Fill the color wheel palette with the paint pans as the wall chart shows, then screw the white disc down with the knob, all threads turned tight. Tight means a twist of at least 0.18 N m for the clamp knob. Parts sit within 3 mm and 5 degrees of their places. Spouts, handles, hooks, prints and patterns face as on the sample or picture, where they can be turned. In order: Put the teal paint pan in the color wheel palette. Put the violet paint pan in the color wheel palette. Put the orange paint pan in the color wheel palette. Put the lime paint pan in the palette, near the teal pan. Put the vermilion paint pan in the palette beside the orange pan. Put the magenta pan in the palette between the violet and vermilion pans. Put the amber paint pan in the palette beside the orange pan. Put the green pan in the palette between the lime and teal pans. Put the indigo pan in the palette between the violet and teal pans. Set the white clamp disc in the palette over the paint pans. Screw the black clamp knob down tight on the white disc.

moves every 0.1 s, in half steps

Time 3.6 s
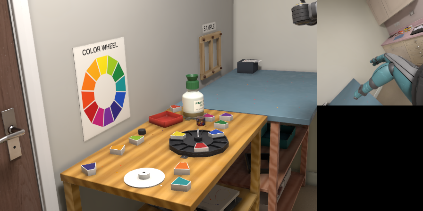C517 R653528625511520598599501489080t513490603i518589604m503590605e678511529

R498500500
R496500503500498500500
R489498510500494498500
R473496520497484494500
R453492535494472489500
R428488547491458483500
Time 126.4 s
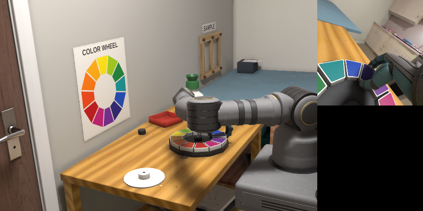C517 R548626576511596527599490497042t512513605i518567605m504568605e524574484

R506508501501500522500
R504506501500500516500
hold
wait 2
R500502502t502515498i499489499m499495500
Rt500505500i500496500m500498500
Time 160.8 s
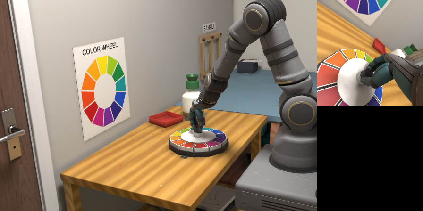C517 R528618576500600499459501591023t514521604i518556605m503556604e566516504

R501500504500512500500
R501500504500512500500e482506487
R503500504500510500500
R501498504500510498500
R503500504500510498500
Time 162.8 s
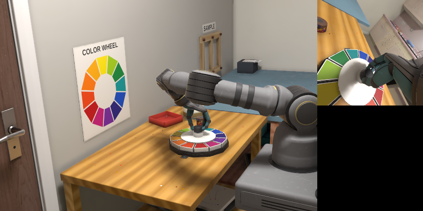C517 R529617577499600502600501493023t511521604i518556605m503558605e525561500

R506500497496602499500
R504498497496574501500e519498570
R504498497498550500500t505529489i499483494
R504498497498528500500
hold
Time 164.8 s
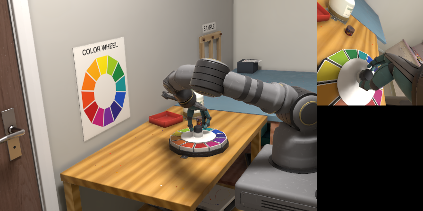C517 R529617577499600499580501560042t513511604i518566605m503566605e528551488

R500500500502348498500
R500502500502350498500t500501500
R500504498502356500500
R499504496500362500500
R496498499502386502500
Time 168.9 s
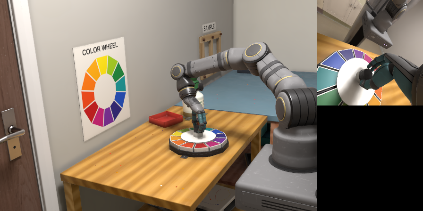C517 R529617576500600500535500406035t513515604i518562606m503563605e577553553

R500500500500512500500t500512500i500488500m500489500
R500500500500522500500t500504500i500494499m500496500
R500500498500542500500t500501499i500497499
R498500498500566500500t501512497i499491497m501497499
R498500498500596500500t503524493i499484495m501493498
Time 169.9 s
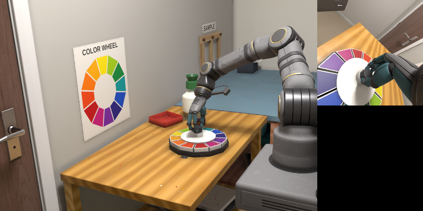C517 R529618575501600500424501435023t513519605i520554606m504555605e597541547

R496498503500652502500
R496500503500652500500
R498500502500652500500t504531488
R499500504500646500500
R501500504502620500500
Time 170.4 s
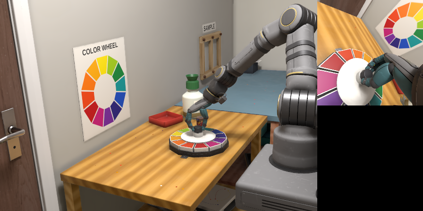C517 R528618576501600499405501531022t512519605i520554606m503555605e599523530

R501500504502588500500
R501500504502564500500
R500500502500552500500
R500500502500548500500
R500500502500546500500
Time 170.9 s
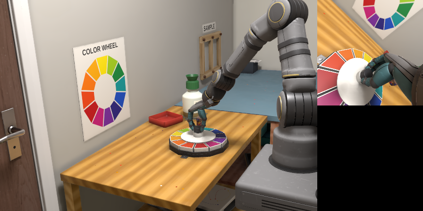C517 R528618576500600499428501569022t512520604i520554606m503556605e587516519

R500500502502540500500
R500500502500530500500
R500500502500520500500t505530489i497480492m500490496
R500500502500514500500
R500500502500510498500
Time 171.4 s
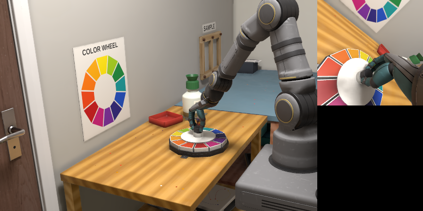C517 R528618576499600499442500581022t513520605i519554606m503555605e578515512

R500500502500510498500
R500502502500510498500
R500500502500512500500
R500500502500512500500
R500500502500512500500
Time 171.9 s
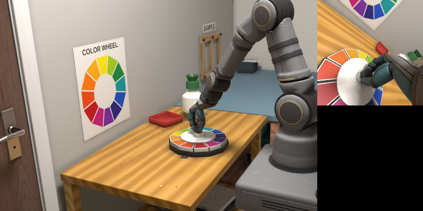C517 R528618576500600499448500586022t514520605i519554606m503555605e574515509

R500502502500510500500
R500502502500510500500
R500500502500512500500
R500500502500512498500
R500500502500512498500
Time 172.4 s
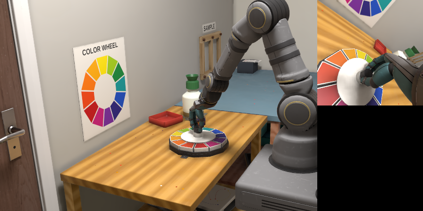C517 R528618576500600499455501589022t514520605i519554606m503555605e570515506

R500502502500512500500
R500500502500512500500
R500500502500510500500
R500500502500510500500
R500500502500512500500
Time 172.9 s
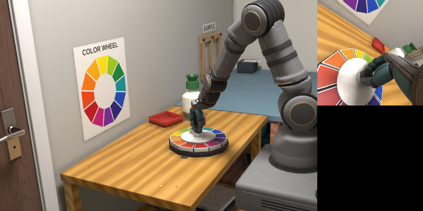C517 R528618576500600499462500592022t514520605i519554606m503555605e566516503

R500500502500512500500
R500500502500512500500e482506485
R500500502500512500500
R500500502500512498500
R500500502500510498500
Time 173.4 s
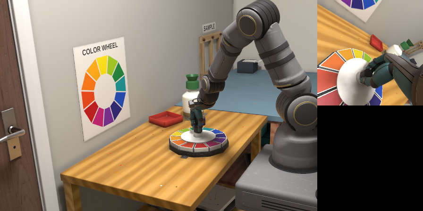C517 R528618576500600499470501595022t514520605i519554606m503555605e562517500

R500500502500510500500
R500500502500518500500e475510481
R502502502500548500500
R503502504500584498500
R502500502502616498500e358624392
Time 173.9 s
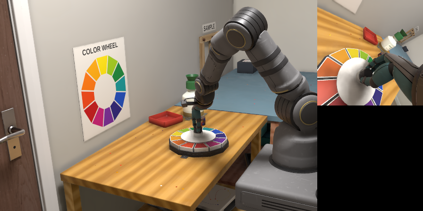C517 R529618576500600498499502600022t515519605i519554606m503554604e552522493

R502498502502636500500
R502498502504646499500t501530489m501492497
R502498502504650499500
R502500500502652498500
R502500500500652498500
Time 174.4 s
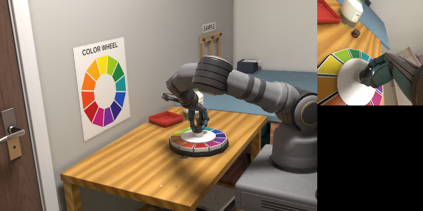C517 R529618576499600500577501564022t513519605i519554606m503555605e530549484

R504500499500652498500
R504500497500652498500
R502500498498640498500
R502500498498622500500
R502500498498594500500
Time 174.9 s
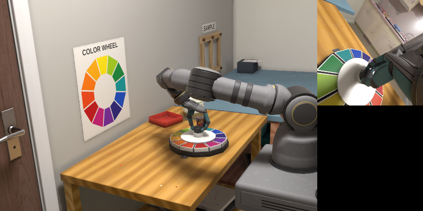C517 R529618576500600501594500465023t512520605i519554606m503556605e527560506

R502500498498568500500
R500500500498542500500
hold
hold
hold
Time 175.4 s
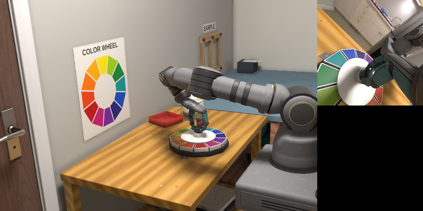C517 R529618576501600501582500443023t513520605i519554606m503556605e529561514

hold
Rt504528490i497482492
R500500500500496502500t502513497i498492497m500496498
R500500500500486502500t500499500i501500500m500501500
R500498500500472500500i501500500
R500500502500450500500t499498500i501501500m500502500
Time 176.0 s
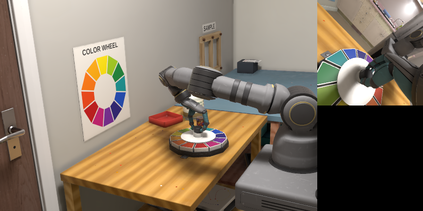C517 R529618576500600501586501448026t513517605i519556606m503557605e528560513

R500500502500426500500t499499500i500501500m500502500
R500500502500398500500t499497500i501503500m500504500
R500498502500376498500t499492499i500511499m500509500
R500498502500360498500i499509499m500507500e502458380
R500498502500352498500t500497500
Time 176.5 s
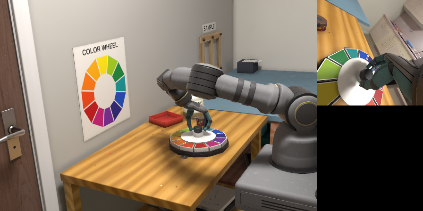C517 R529618576499600500599501514041t512511604i519565605m503565605e527555497

R498498502502350498500t500501500i499501500
R498498502502350498500
R498500500502350500500
R500500498502350500500
R500502498502356500500
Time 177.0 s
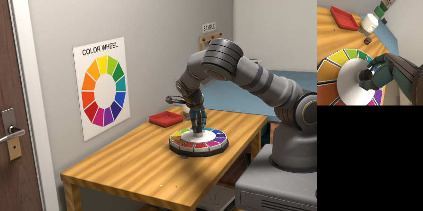C517 R529618577499600499540502592041t512512604i518566605m503566605e537536484

R499504496500364500500
R496500499502388500500
R494492501504418501500
R494488503505442503500
R496492503502458502500
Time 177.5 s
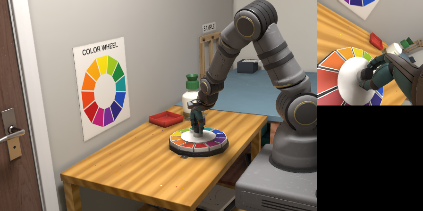C517 R529619576501600499469501595041t512512604i518566605m503566605e561517501

R498496502500464502500
R498496500500466502500
R500498500500466502500
R500496500500466500500
R498496500500466500500
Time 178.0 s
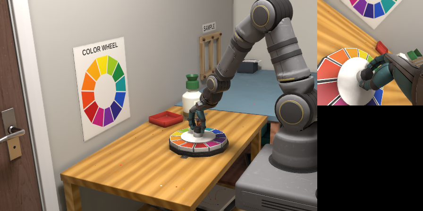C517 R529618576501600500446501584041t512512604i518566605m503566605e574515510

R498496500500462500500
R498498500498458502500
R498496502498456502500
R496494503501454504500e576520549
R496494503501454504500
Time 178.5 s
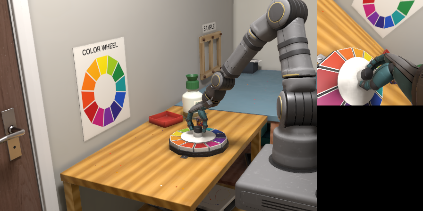C517 R529618576501600499425501566041t512512604i518566605m503566605e588517520

R496496501500454502500
R498498500500436502500
R498498500500406500500
R500496500500378502500
R502496502500360502500
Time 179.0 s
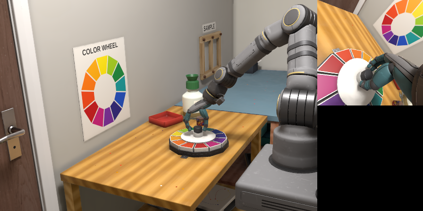C517 R528618575501600500402501521041t512512604i518566605m503566605e603526532

R504498501500354502500
R504500501500350500500
R504502499498350500500
R504502499498350498500
R506502499498350498500
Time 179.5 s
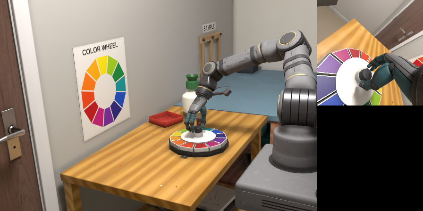C517 R528617576500600501431500427041t512512604i518566605m503566605e602546549

R504502499500350498500
R504502497500360498500
R502500498500378498500
R500498498500404498500
R500496500500428498500
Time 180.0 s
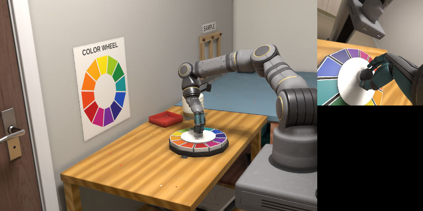C517 R529618576499600500515500401041t512512604i518566605m503566605e583555554

R498498500500454498500
R500498500500474498500
hold
hold
hold
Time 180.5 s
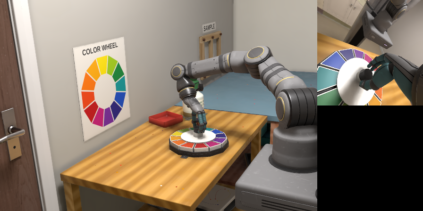C517 R529618576500600500535500406041t512512604i518566605m503566605e579556554

hold
R498500500500502500500t500506500i499494500m500495500
R498500498500506500500t500512500i499489500m500489500
R498500498500514500500t500512500i500488500m500488500
R500498500500524500500t500508500i500495500m500495500e521504503
R500498498500544500500t501506498i500498499m500502499
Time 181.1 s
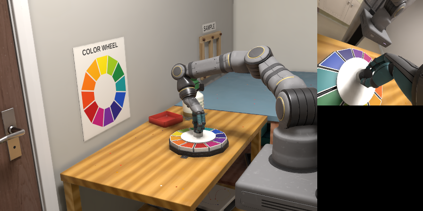C517 R529618576500600500529500404026t512518605i518558606m503557606e580556554

R500500498500566500500t502518495i499491497m501499498
R498500498500596500500t503524492i499486495m501495497
R498498498500624500500t503526491i499485495m500494498
R498498498500642502500t503526491i499484495m500494498
R496498499500650502500t503528490i499481494m500491498
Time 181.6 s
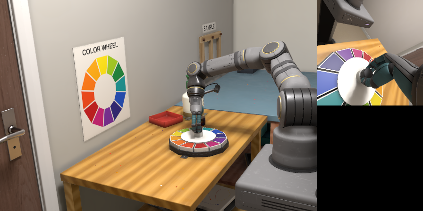C517 R529618576501600501465501406024t513520604i518557605m503557604e593552553

R496498499498652502500
R494498499498654500500t503529489
R496498501498654500500
R496498503500654500500
R496500503500654502500
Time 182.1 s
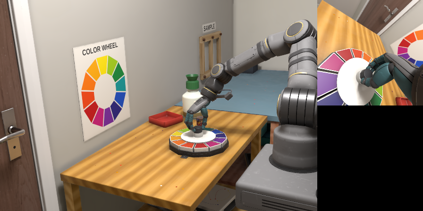C517 R528618576501600500401501484023t513519604i518555605m503555605e607534539

R496500503500646500500
R498500502502612502500
R498498502502570502500
R498498502502536502500
R498498502500520500500
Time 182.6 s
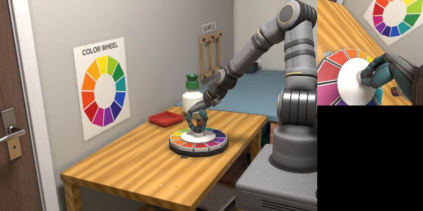C517 R528618576500600499415500552023t512520604i518556605m503556605e595519525

R498500502500514500500
R498500502500512500500
R498498502502512500500
R498500502500512498500
R498500502500512498500
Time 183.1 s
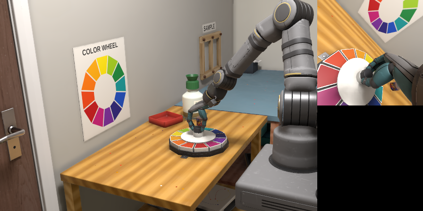C517 R528618576500600500420500560023t512520604i518556605m503556605e592518522

R498498502500512500500
R498500502500512500500
R498500502500512500500
R498500502500512500500
R498500502500512500500
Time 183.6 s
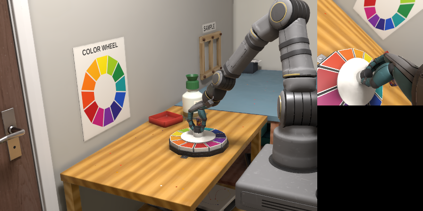C517 R528618576500600500425500567023t512520604i518556605m503556605e588517520

R498500502500512500500
R498500502500512500500
R498500502500512500500
R500500502500514500500t505529489
R500500502500514498500
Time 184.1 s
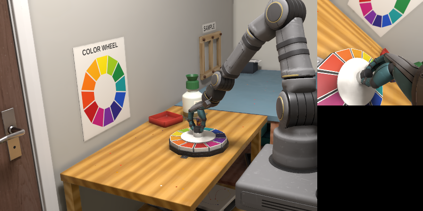C517 R528618576500600499431500573023t512520604i518556605m503556605e584516517

R498500502500514498500
R498500502500512500500
R498500502500512500500
R500500502500512500500
R498500502500512500500
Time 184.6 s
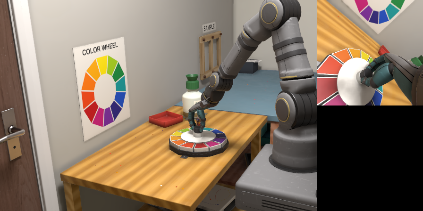C517 R528618576500600499438500579023t513520604i518556605m503556605e580515514

R498500502500512500500
R498500502500512500500
R498500502500512498500
R498500502500512500500
R498500502500512500500
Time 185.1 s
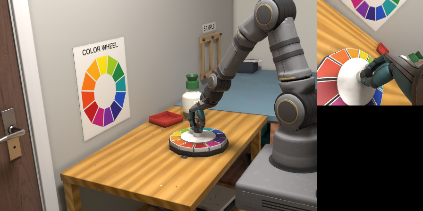C517 R528618576500600499445501583023t513520604i518556605m503556605e575515511

R500500502500512500500
R500500502500510498500
R498500502500510498500
R498500502500510500500
R500500502500512500500
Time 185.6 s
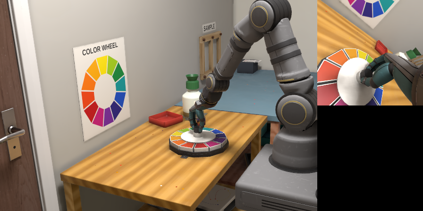C517 R528618576500600499451501587023t513520604i518556605m503556605e571515508

R500500502500512500500
R498500502500512500500
R498500502500512500500
R500500502500512500500t502529489
R500500502500512500500
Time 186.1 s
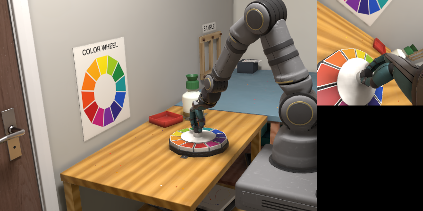C517 R528618576500600499459500591023t513520604i518556605m503556605e567515505

R498500502500512500500
R500500502500512498500
R500500502500512498500
R500500502500510500500
R500500502500510500500e486504488
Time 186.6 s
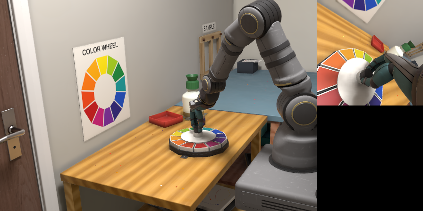C517 R528618576500600499466501594023t513520604i518556605m503556605e563517501

R500500502500512500500e486504490
R500500502500512500500
R500500502500512500500
R500500502500512500500
R500500502500512500500
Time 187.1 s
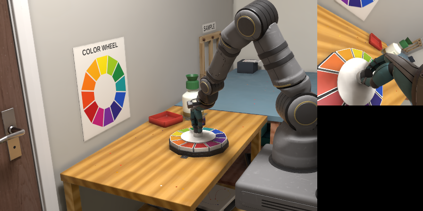C517 R528618576500600500474500596023t513520604i518556605m503556605e560517499

R500500502500512500500
R500500502500520498500
R503502504500558498500
R503500504500600498500e381592411
R503498504502632500500
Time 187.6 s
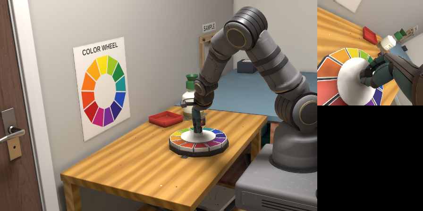C517 R529618576500600498500502600023t513520604i518556605m503555605e549524491

R503498504502648500500
R502498502504654499500
R502500502502654500500
R504500499502654498500
R504500499500654498500
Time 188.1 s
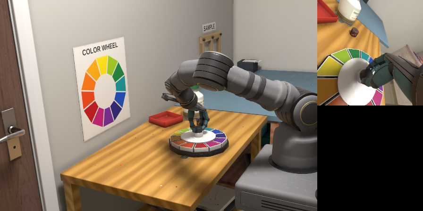C517 R529618576499600500586501552023t512520604i518556605m503556605e529549488

R504500497500656498500
R504500497498652500500
R502500498498634500500
R502500498498612500500
R502500498498584500500
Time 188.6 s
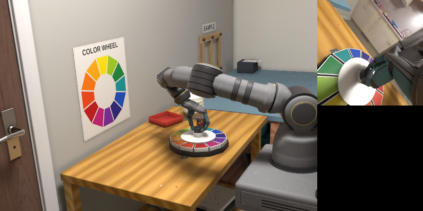C517 R529618576500600501591501458023t512520604i518556605m503556605e528558510

R502498498498558500500
R500498498498534500500
hold
hold
hold
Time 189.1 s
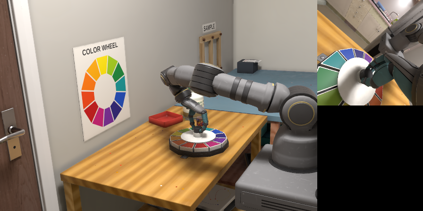C517 R529618576500600500577500436023t512520604i518556605m503556605e530559517

hold
R500500500500498500500t502521494i499488496m500494498
R500500500500494500500t501506499i500496499m500498499
R500500500500484500500t500499500i500501500m500501500
R500500500500472500500t500499500i500501500m500501500e491502477
R500500502500448500500t500499500i500501500m500502500
